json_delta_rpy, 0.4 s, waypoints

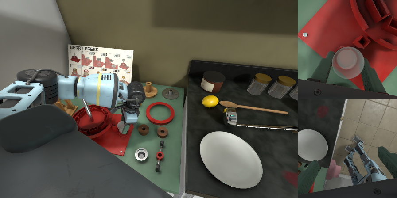R 349 -276 1261, 0 0 -100, -64 -76 -1, 110. L 395 366 858, -26 23 -94, 64 77 1, 49. Base. Head 33 43. Camera 122 45 1415, 61 40 -68, 54 -84 0

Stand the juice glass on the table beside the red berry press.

{"right": {"position": {"x": 0.0, "y": -0.5, "z": 0.2}, "rotation": {"roll": 0.0, "pitch": -0.8, "yaw": 0.0}}, "left": {"position": {"x": -2.5, "y": -0.2, "z": -1.7}, "rotation": {"roll": -0.7, "pitch": 0.3, "yaw": 0.4}, "grip": 0.35}, "base": {"forward": 0.2, "left": -0.1, "turn_left": 0.0}}
